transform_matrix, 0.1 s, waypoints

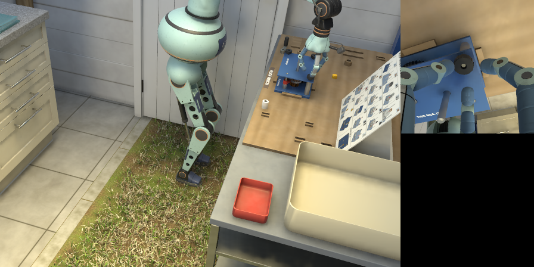R 517 -345 975, -1 0 -100, -74 -67 0, 38, tips 0 -27 147, 24 13 147, -23 14 146. Base. Camera 460 -1946 1755, -18 79 -59, 96 27 8
matrix: 0.668 -0.744 -0.007 0.517 -0.744 -0.668 0.005 -0.345 -0.009 0.002 -1.000 0.975; gripper: 0.038; thumb: 0.000 -0.027 0.147; index: 0.024 0.013 0.147; middle: -0.023 0.014 0.146
base: 0.000 0.000 0.000

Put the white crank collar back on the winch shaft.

matrix: 0.929 -0.369 -0.006 0.428 -0.369 -0.929 0.004 -0.433 -0.007 -0.002 -1.000 0.965; index: 0.025 0.013 0.146
